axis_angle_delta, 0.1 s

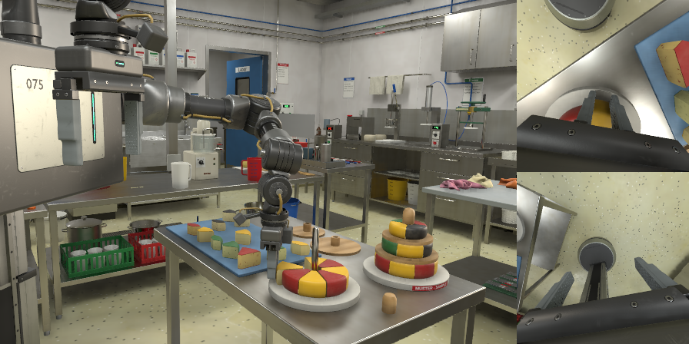R 347 -171 382, 0 0 -100, 0 -100 0, 110. L 444 324 41, 0 0 -100, -10 100 0, 26. Base. Camera 680 -618 439, -28 95 -15, 96 29 2

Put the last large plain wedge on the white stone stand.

right position: 0.0 0.0 0.0
left position: 1.0 0.1 0.0; rotation: 0.01 0.78 -0.63 0.1
base: 0.0 0.0 0.0
